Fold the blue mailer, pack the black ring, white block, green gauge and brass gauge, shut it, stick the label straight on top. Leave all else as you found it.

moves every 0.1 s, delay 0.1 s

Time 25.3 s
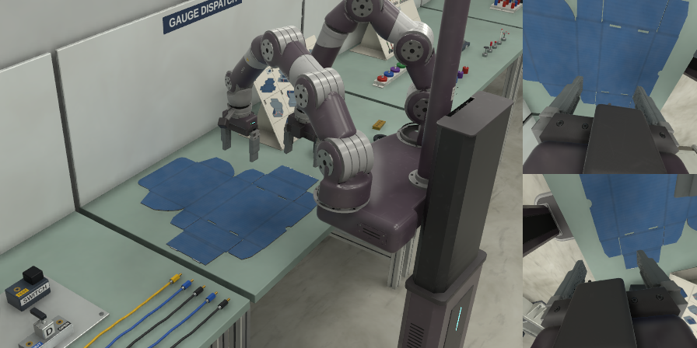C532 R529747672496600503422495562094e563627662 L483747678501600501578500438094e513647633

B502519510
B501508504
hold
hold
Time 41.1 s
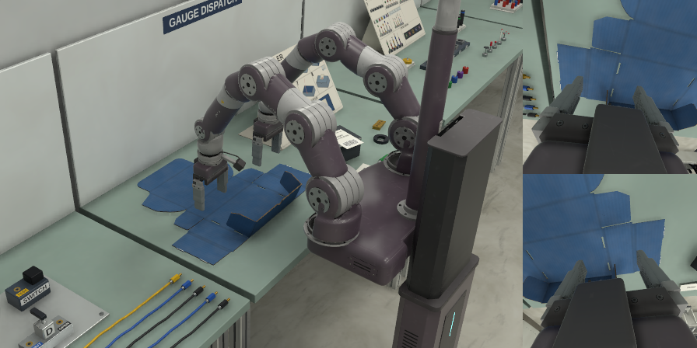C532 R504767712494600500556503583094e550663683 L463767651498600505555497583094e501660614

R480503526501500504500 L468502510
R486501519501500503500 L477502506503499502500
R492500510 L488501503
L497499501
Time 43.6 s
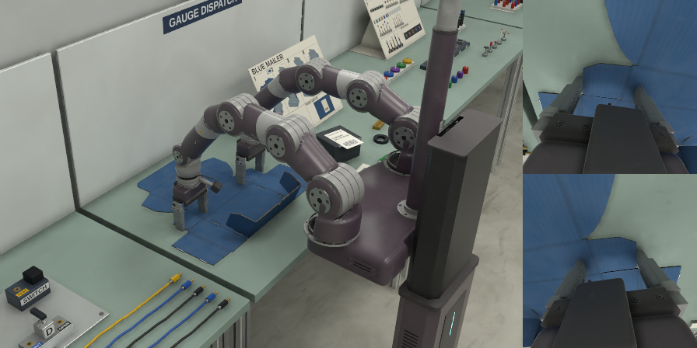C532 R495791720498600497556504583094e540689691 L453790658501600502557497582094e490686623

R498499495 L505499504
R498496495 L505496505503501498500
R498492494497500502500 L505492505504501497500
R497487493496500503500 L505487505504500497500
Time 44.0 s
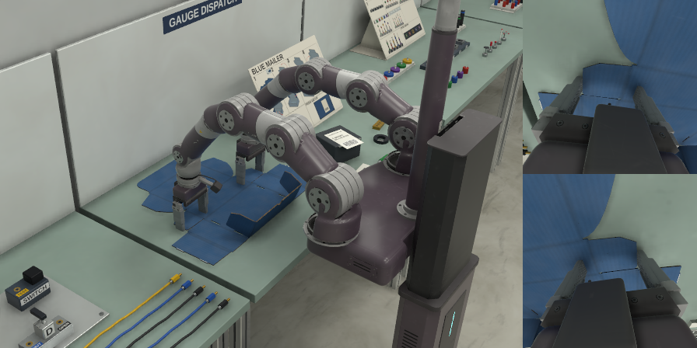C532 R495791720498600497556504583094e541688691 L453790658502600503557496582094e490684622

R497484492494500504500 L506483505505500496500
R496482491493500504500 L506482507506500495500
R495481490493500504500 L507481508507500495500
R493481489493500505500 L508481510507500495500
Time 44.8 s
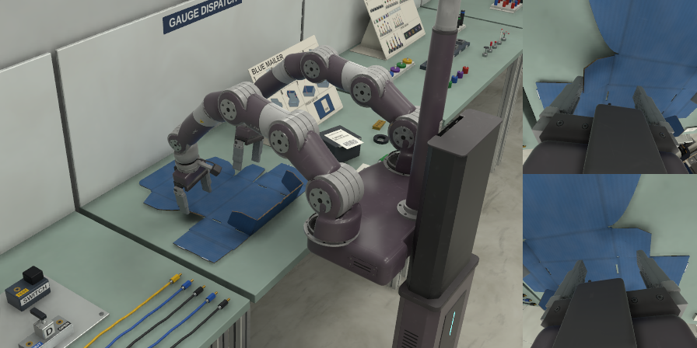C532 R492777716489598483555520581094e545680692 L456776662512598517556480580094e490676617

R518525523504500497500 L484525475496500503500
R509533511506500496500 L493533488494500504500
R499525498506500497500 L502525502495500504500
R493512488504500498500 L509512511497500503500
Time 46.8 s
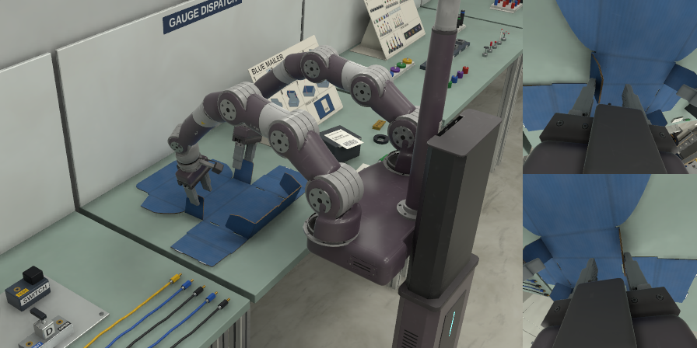C532 R488777709483595475554531579050e543681689 L461775669517595525554470578050e492677620

R487511478 L515511519
R489516481 L513516516
R492518487 L510518512
R496518492 L507517507
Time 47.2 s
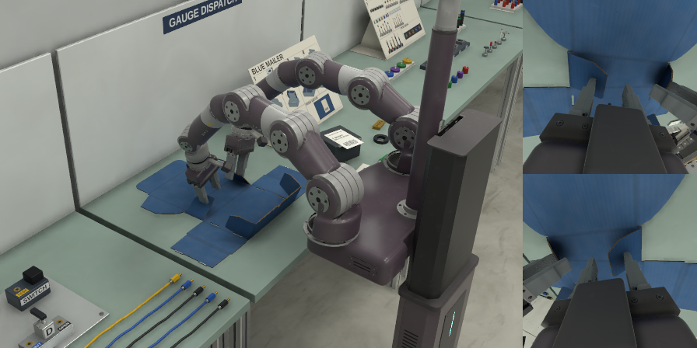C532 R482782700483595475554531579050e538686686 L466781677517595525554470578050e494683625

R498511495 L504511503
R500502499 L501502500
R504486504 L498486495
R508472509500500500500 L494472490500500500500
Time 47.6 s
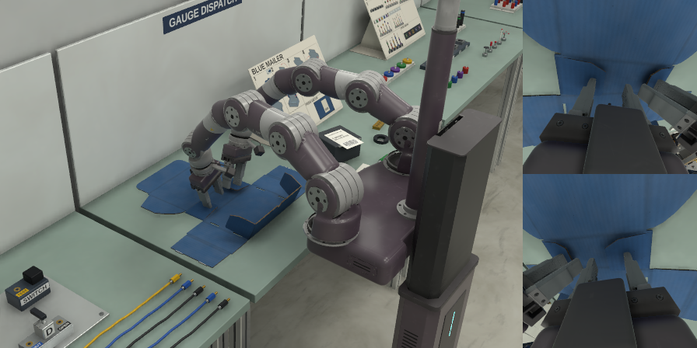C532 R481786699483595474554531579050e538686686 L467785678517595525554470578050e494683626

R513460516503500498500 L489460483497500502500
R519455522506499495540 L485455475494500504540
R532461524507500495540 L488461462493500504540
R544473524506500495526 L493473450493500504529
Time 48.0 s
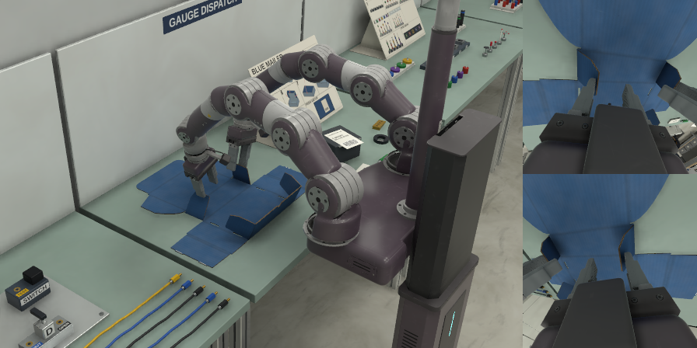C532 R486771706486597479554526580068e543676686 L463770672514597522555474579065e495673621

R551488524506500495500 L495489444493500504500
R554501524506500495500 L496501441493500504500
R554509524506500495500 L496508440493500504500
R552511523506500495500 L497510443493501504500
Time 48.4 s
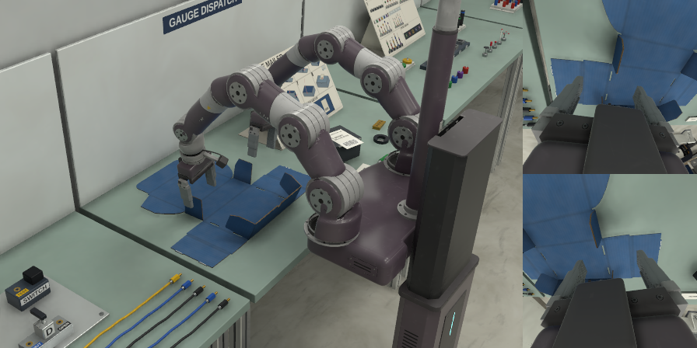C532 R510766718492599489556514582094e556663690 L460765645507599512556486582094e497660607

R543509518505500496500 L498509453494501503500
R532506513504500497500 L499506466496500502500
R518503507 L499503481
L500501493498500501500
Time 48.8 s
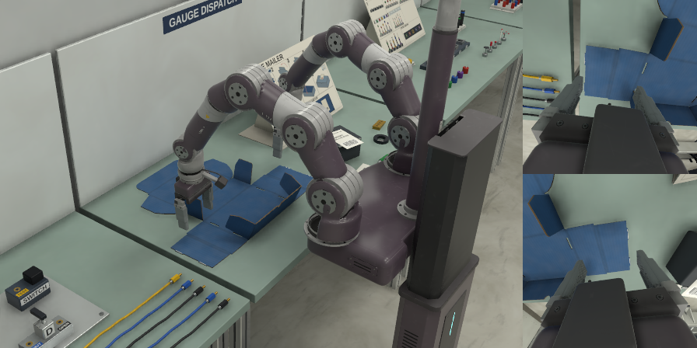C532 R526770725496600495556506582094e561662693 L459768627504600505557494582094e496658602

hold
hold
R501510497e499502500 L499510496e492505502
R501522496 L499522492e486512503
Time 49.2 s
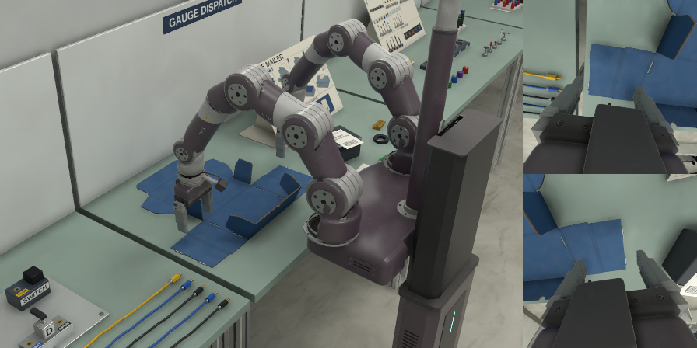C532 R526770725497600495556506583094e560663693 L459769627503600504557495582094e495659602

R500533496500499499500 L498532492
R501538497 L498538493500501500500
R501533498 L500533495
R501524499 L501524498
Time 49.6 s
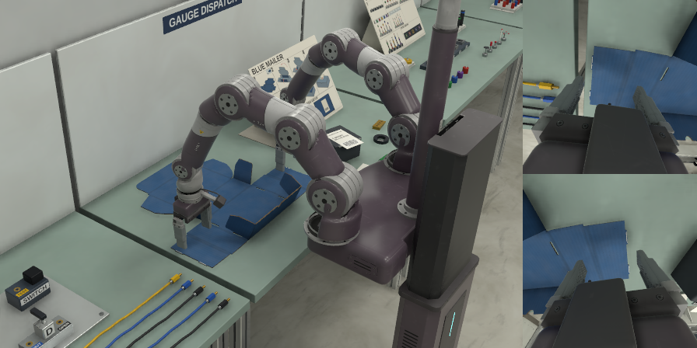C532 R526785724498600495555505583094e556673696 L458784624504600504558495581094e488669604

R502515499 L502515499
R501509499 L502509500
R499504496 L503503502
R497502494 L504501505
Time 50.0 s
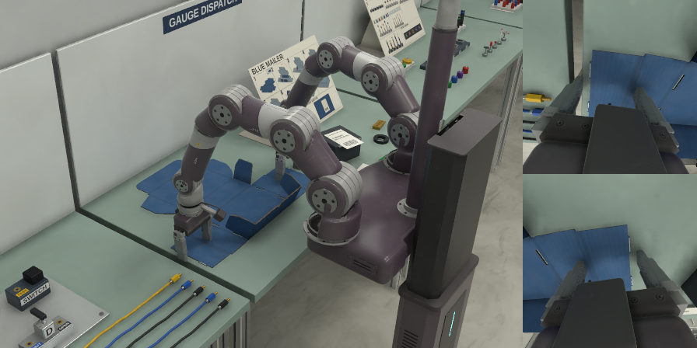C532 R526791724498600496556505583094e555676697 L458790624503600504558495581094e487672605

R496501492 L505501507
R495501491 L506501507
hold
hold
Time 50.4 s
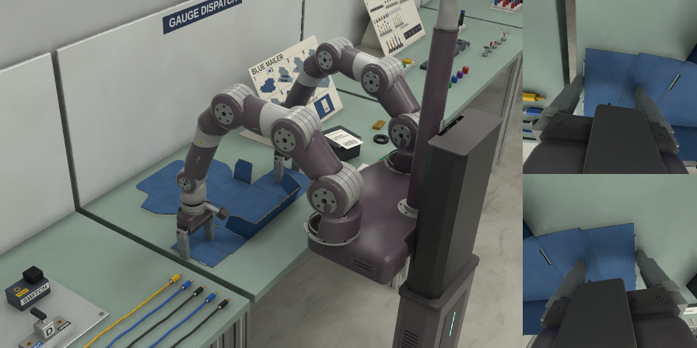C532 R525791721498600497556504583094e553676696 L460790626502600503558496582094e488672607

hold
R498499496 L503499503
R498496495 L504496504502500499500
R498491494497499502500 L504492504503500498500
R498487493495499504500 L504487505505501497500
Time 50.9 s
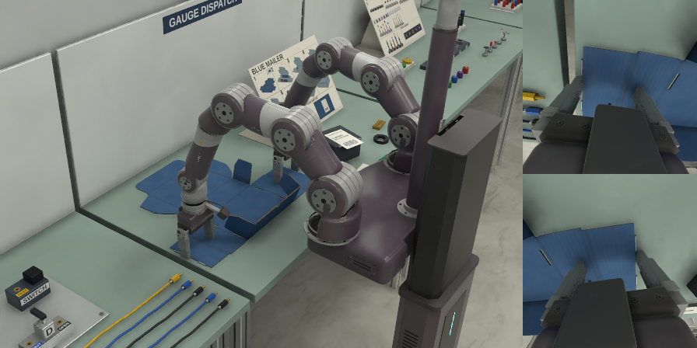C532 R525790722498600497556504583094e554674695 L460789626502600503557496582094e489671607

R497483492494499504500 L505482506506501496500
R496480490493499504500 L506479507507500495500
R494478488492499505500 L508478510507500495500
R493478486491499505500 L510478511508501494500
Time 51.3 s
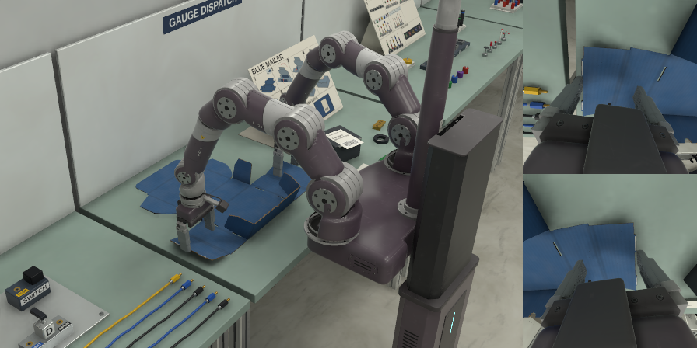C532 R524782720493599491556511582094e557669695 L461781627506599510557488581094e491665603

R491480484491499505500 L511479514508501494500
R493484487492499505500 L508484511507500494500
R507499509497500502500 L493499490503500498500
R521517529502500498500 L479517469498500502500
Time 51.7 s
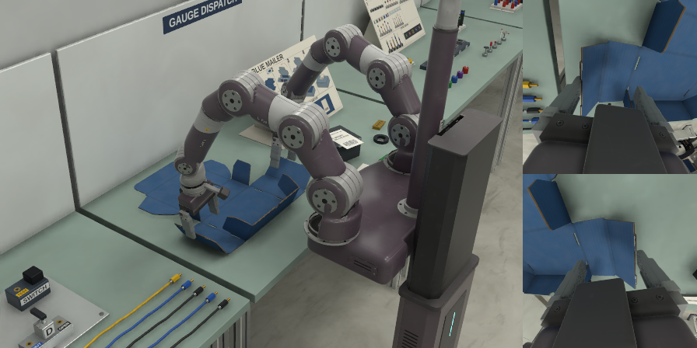C532 R521775716488598482554522581094e560666695 L464774631513598518556478580094e491663601

R519530526505500496500 L481530473494500504500
R509535513507500496500 L491535487493500505500
R499525498506500497500 L502525502495500504500
R493511488504500498500 L510511511497500503500
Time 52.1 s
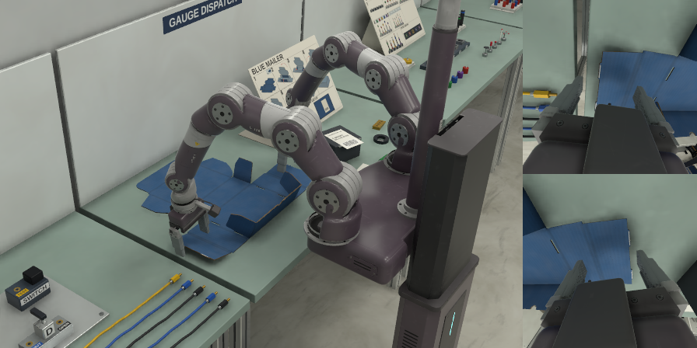C532 R527786725493599488555514582094e559674700 L457786622508599511557486581094e486670600

R493503486 L511503511
R495500489 L509500508
R496498494 L505498505501500500500
R498496496498500501500 L502496503502500498500
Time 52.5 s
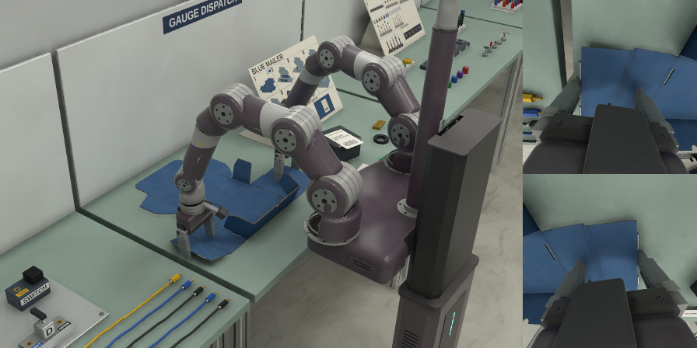C532 R524790720495600492556510582094e555675696 L461788627505600508557490581094e488671605

R497490495495499503500 L503492504504500497500
R496485493494499504500 L504486505506501496500
R496483491493500505500 L506483506506501495500
R495482489493500505500 L507483508506500495500
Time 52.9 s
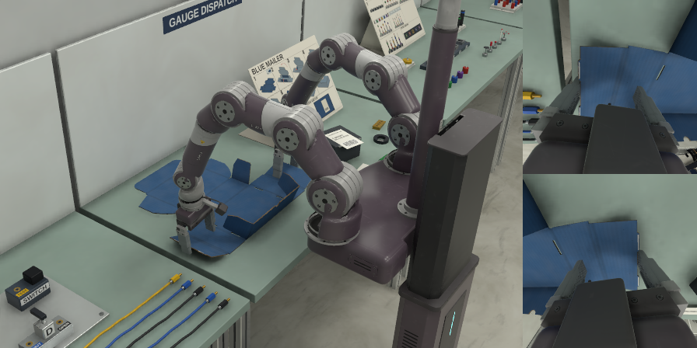C532 R524786720492599487555515582094e557673697 L461785628509599513557485581094e488669603

R493482488493500504500 L508482510506500495500
R492482487493500504476 L509483510506500496476
R494487489495500504500 L508487508505500497500
R496492491496500503476 L507492507504500497473
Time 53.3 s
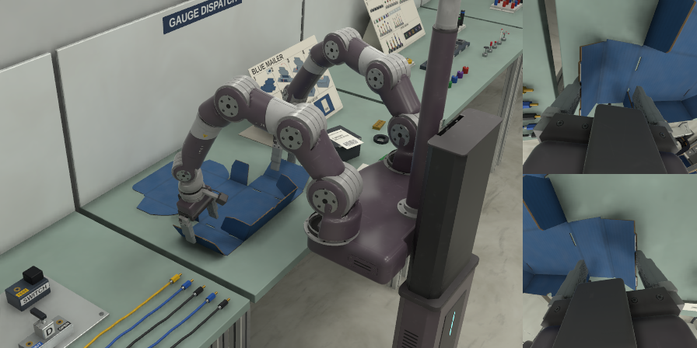C532 R520777715485596478554526580070e559667695 L464776632514597521556474579070e491664601

R495493490 L507494509503500497500
R492494487498499501500 L509494512502501498500
R487498480498499501500 L514497518
R484503474 L519503523
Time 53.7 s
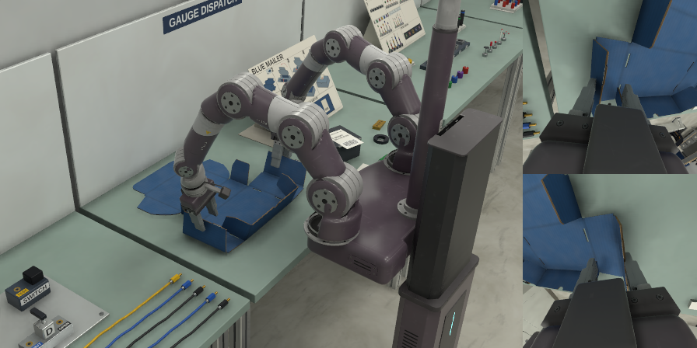C532 R518775711484596475553529579050e558666693 L467774636517595524555470578050e492663602

R484510474 L519510524
R485516477 L516515521
R488518483 L512518515
R494515490 L507516508
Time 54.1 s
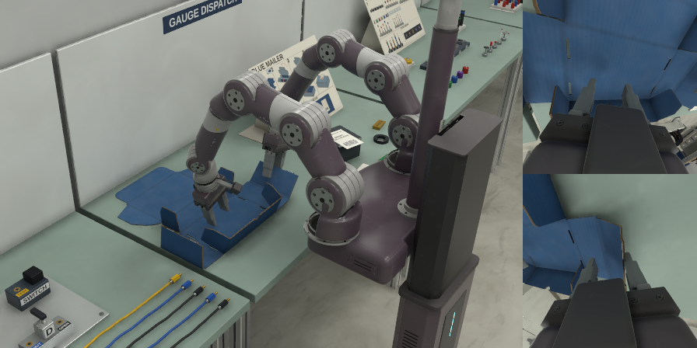C532 R510780700484595474553530579050e551670688 L475779647518595524555470578049e495667611

R504499503 L499499496
R512482515500500501540 L489481484501499500540
R515476519502500500540 L487477479499500501540
R515484519504500497530 L487484480497500503540
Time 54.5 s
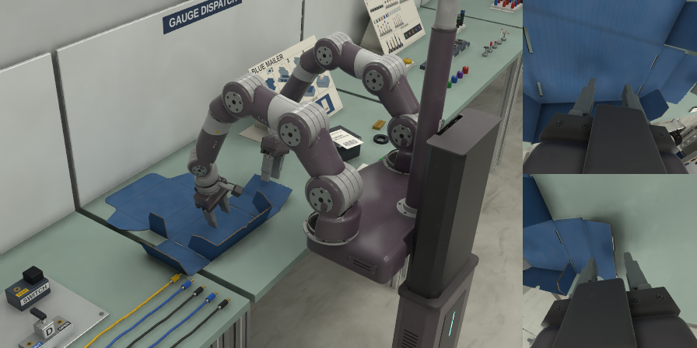C532 R512778703483595474553531579080e555667690 L473777644518595525555469578067e495664607

R512505518507500495500 L488505483493500505511
R509526514510500493500 L490526487490500507500
R503535505511500492500 L496535496489500508500
R497534495511500492500 L504533505489500508500
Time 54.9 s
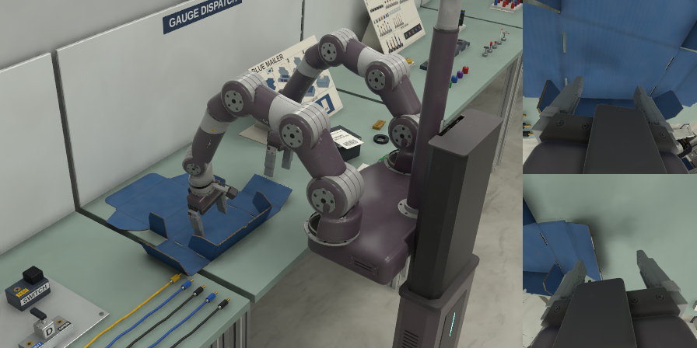C532 R517783710491598485555517582094e552671690 L468782638510599514557483580094e493668610

R494521488509500495500 L509521510492500506500
R493507487505500498500 L511508511
R496501490 L509502508
R498498495 L505500505
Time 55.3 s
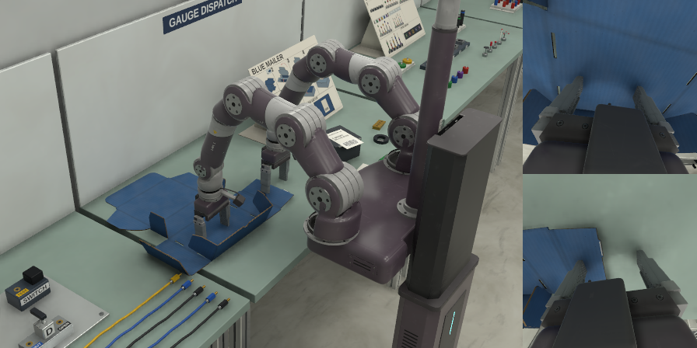C532 R514791706497600495555506583094e547674686 L471789641503600504557495582094e495672616

R499494498499500501500 L502495503502500499500
R499489498497500502500 L501489502504500498500
R499482497496500503500 L502483501505500497500
R499478496495500503500 L504479502505500496500
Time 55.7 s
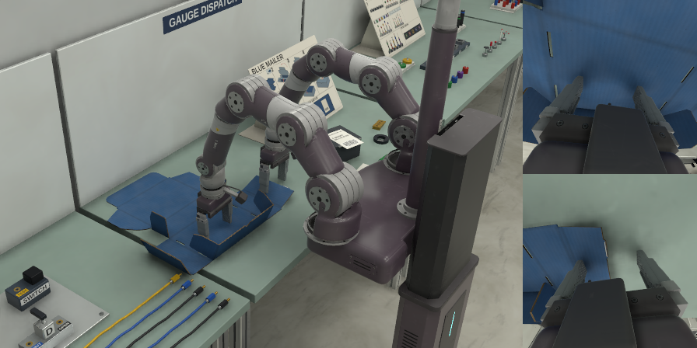C532 R513788704496600493555508583094e548673686 L472787643504600506557493582094e496670616

R497478494495500504500 L505478505505501496500
R497481495495500504500 L503480505505500496500
R506490508496500502500 L494490491503500497500
R515501521 L485502478
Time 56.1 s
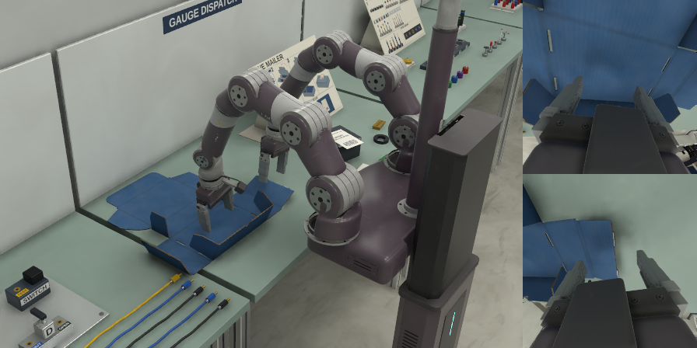C532 R512779703490598485554518582094e552667687 L473778644510598515557482580094e497664611

R514519520502500498500 L486519480498500502500
R508531510506500496500 L494531490495500504500
R499525497506500497500 L503525502495500504500
R492512487504501498500 L510512511497500503500
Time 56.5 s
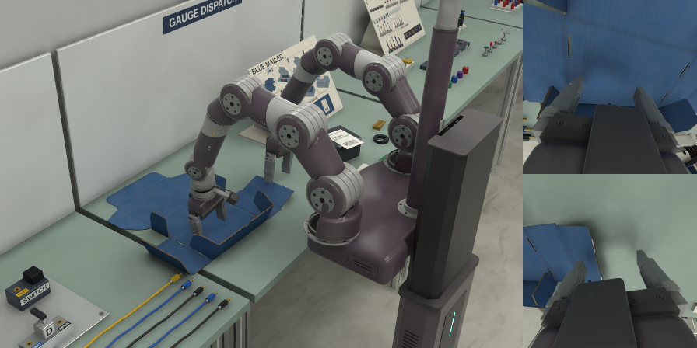C532 R517788709493599489555513583094e550673690 L468787638508599510557487581094e493671612

R492504485 L511503512
R495500488 L509501510
R497498494499500501500 L505499506501500499500
R498496498498500502500 L503497502502500498500
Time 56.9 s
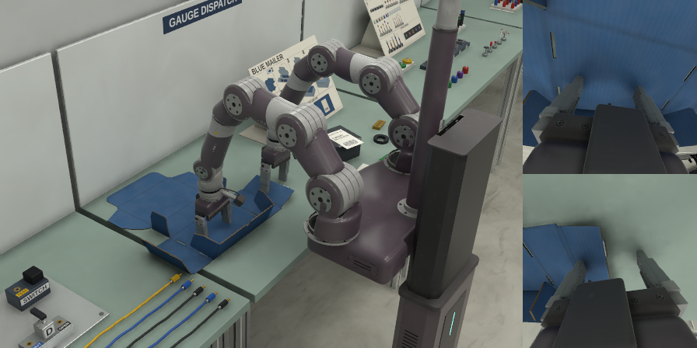C532 R514790704495599491556510582094e548674687 L472789642506599508558490581094e495671616

R499490498496500503500 L502491502504500497500
R499484496495499503500 L503484503505500497500
R498481493495499504500 L504480504506500496500
R496481492494500504500 L505481506506500496500
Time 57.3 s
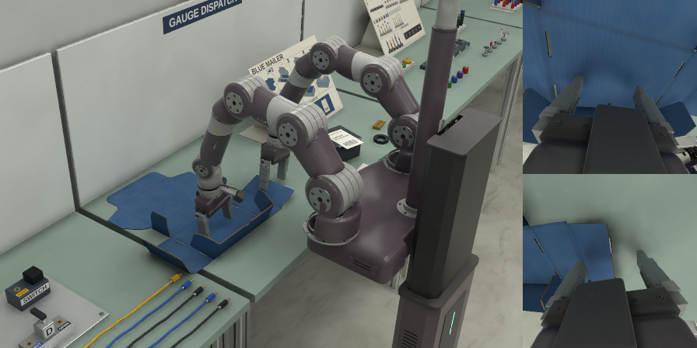C532 R513786703491599486555516582094e550671687 L473785644509599513557484581094e496669613

R494481491494500504500 L507482508505500496500
R492482489494500504500 L509483510505500496500
R492485486495500503500 L510485513504500497500
R491489484498500501500 L512489514
